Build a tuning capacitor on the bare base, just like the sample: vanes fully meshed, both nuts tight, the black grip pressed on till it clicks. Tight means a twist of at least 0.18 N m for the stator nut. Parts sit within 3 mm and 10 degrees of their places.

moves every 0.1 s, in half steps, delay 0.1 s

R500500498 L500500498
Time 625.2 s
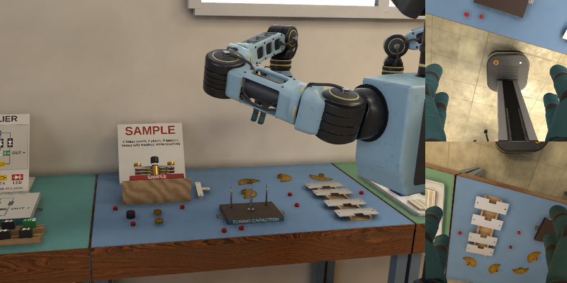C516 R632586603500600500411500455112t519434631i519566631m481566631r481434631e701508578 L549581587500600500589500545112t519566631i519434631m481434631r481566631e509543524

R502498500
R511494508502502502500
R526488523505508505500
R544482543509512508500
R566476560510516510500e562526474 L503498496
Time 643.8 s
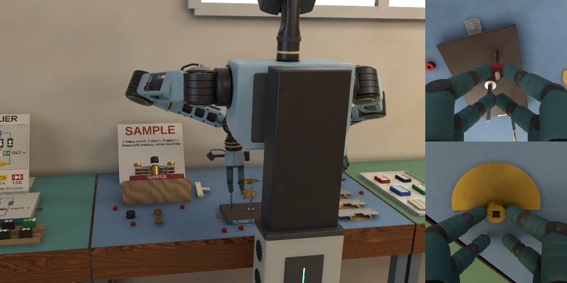C516 R632670730503600507411500546017t519483630i519517630m481514629r481486629e637584657 L523652630509600500506500600010t519514631i519488630m481494628r481506628e447569626

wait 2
Ri500488497
hold
L498506498
L500518498
L500536498e511514506
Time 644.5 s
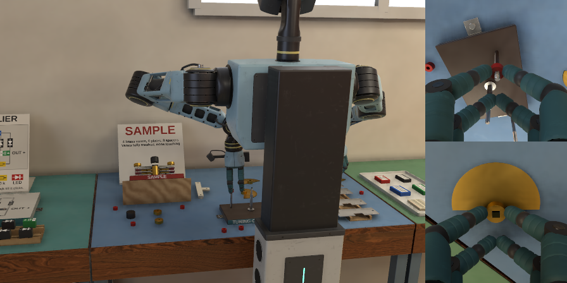C516 R632670730503600507411500546016t519484630i519516631m481507627r481493627e637584657 L523652630509600500506500600010t519514631i519488630m481494628r481506628e448569626

L498550498
L498558498
L498558498
L498550498
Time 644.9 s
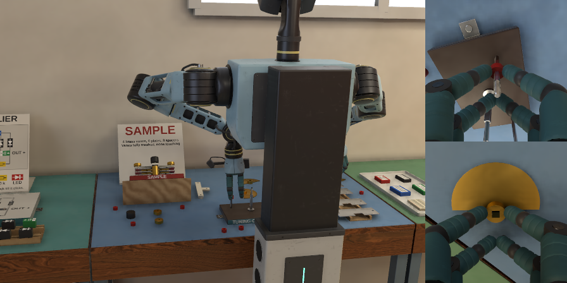C516 R632670730503600507411500546016t519484630i519516631m481507627r481493627e637584657 L523659630508600500506500600010t519514631i519488630m481494628r481506628e449573626

L498536498
L498522498
hold
hold
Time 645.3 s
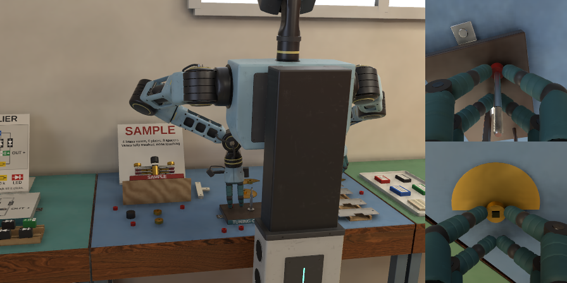C516 R632670731503600507411500546016t519484630i519516631m481507627r481493627e637584657 L523666630509600500506500600010t519514631i519488630m481494628r481506628e451577626

hold
Rt500510496i500485494m500495498r500505498 Lt500494498i500509497m500505498r500495498
Rt500517492i500475487m500485492r500515492 Lt500498499i500503499m500502499r500498499
Rt500522489i500469482m500479487r500521487 Lt500501500i500499500m500499500r500501500
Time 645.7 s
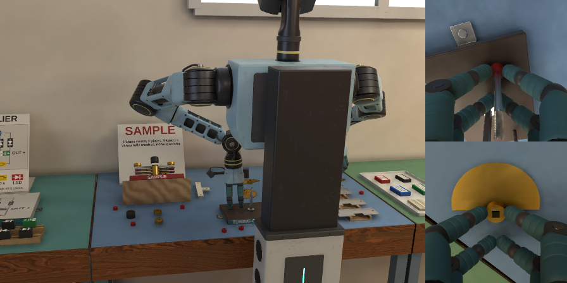C516 R632670731503600507411499546016t519484630i519516631m481507627r481493627e637584657 L523666630509600500506500600010t519514631i519488630m481494628r481506628e451577626

R499496496i500469482 L498498498t500503500i500497500m500497500r500503500
R499482494500498498500t500522490i500468482m500479487r500521487 L498496498t500505500i500495500m500495500r500505500
R494466491500494498500 L500492498t500507500i500493500m500490501r500510501
R476444477500476498500 L500480498t500504500m500490502r500510502
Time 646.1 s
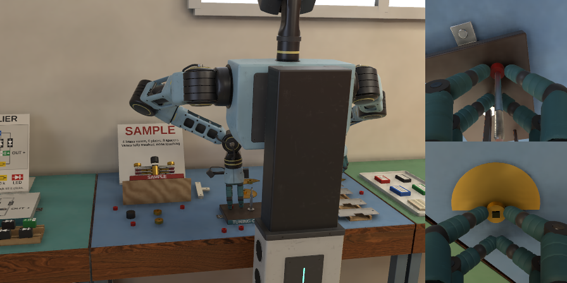C516 R632670730503600507411500546015t519485630i519516630m481505626r481495627e638584656 L523666630508600500506500600016t519517631i519485631m481491628r481509628e451577626

R453432458500452500500 L500466498t500501500m500492502r500509502
R428428439500422500500 L498446498m500495501
R411430423500398502500 L496428497m500497501e484454499
R401436411500384502500 L492416500500494500500
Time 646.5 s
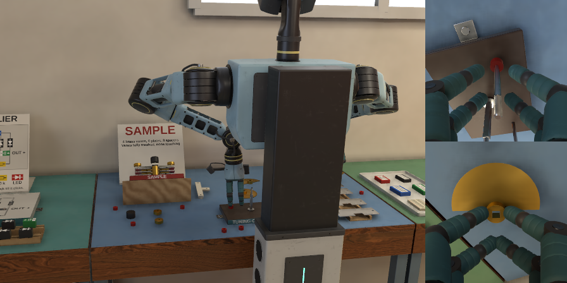C516 R626661726503600509403500526014t519485630i519516630m481505627r481495627e648578653 L523662630509600500505500600025t519521631i519480631m481482630r481519630e449574626

R397444404498380502500 L485416501498484500500
R394452398498378500500 L474432507498466500500
R392458395498376500500 L461450513500446500500m500499500
R393464391498376500500 L452468515500432500500r500501500
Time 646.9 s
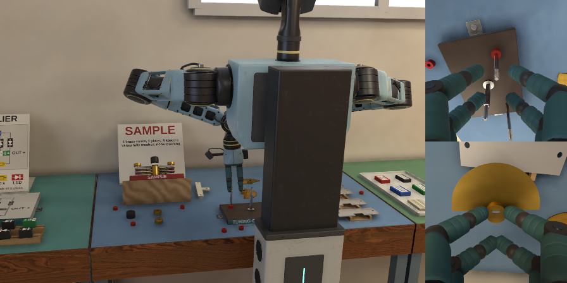C516 R610652712497600509407500463014t519485630i519516630m481505627r481495627e655574648 L522649631509600500498500600025t519520631i519480631m481480631r481520631e445567624

R394466387498376500500e499488504 L446478516500426500500
R395470383498376500500 L442484517500424500500
R397472382498376502500 L440486517500424500500e464492446
R399476380498376502500 L440490517500424500500e466492446
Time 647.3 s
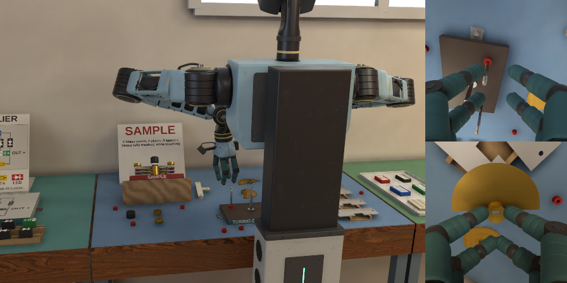C516 R593646694493600505451501413014t519485630i519516630m481505627r481495627e657572647 L513644634508600504460500592025t519520631i519480631m481479631r481520631e438566615

R402478377498376500500 L438492516500424500500e470490447
R402480377498376500500 L438498514500424500500
R404482375498376500500 L434502514500424502500
R406486376498376500500 L434508514500424502500
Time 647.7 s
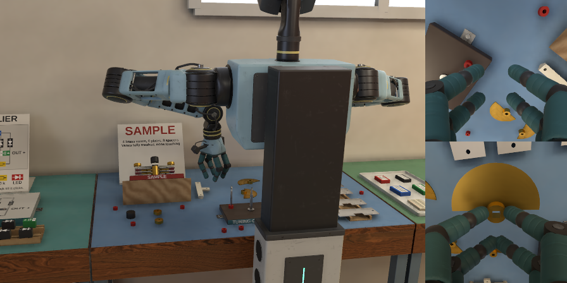C516 R577643675492600499517501402014t519485630i519516630m481505627r481495627e652572651 L503643637507600507426500567025t519520631i519480631m481479631r481520631e432564606

R407488374498378500500e421508550 L433514511500424502500
R409490374498378500500 L433522511500424500500
R409492374498378502500 L431532511500424500500
R407496374498378502500 L431546509500426500500
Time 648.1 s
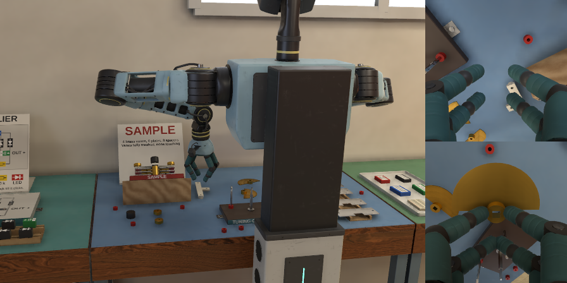C516 R562641655495600494576500435014t519485630i519516630m481505627r481495627e640574659 L493645639503600508405500530025t519520631i519480631m481479631r481520631e429565598

R405502373500382502500 L433562507500430502500
R408508378500394500500 L442572505500442502500
R414512389500412500500 L455576503502458502500
R428512410500442502500 L471566500502476500500e505516507
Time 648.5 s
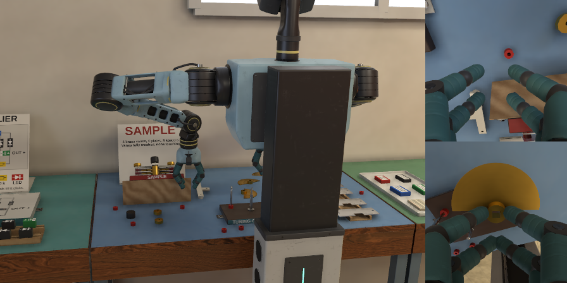C516 R547641635500600492600500495014t519485630i519516630m481505627r481495627e618577665 L482654641500600508400500491025t519520631i519480631m481479631r481520631e428567593

R446512432 L484550499502488500500
R467508459 L494528499
hold
hold
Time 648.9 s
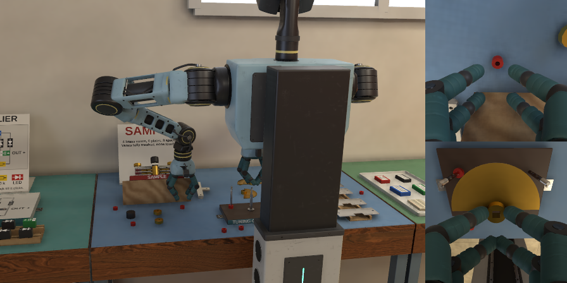C516 R537643623502600492598500520014t519485630i519516630m481505627r481495627e602580664 L477663641499600509402501480025t519520631i519480631m481479631r481520631e428570594

hold
hold
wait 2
R506500499 L504498499
Ri500467480 L506498499
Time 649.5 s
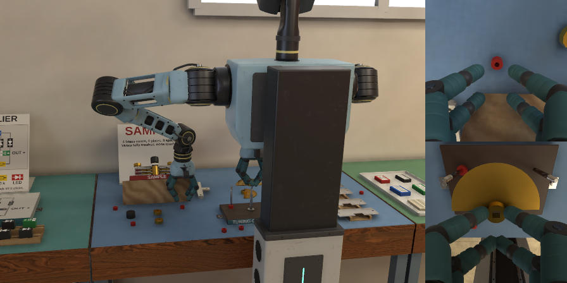C516 R536644622501600492598500520014t519485630i519516630m481505627r481495627e601580664 L477664641499600509402500480025t519520631i519480631m481479631r481520631e428570594

hold
hold
hold
R504502501 L500506502
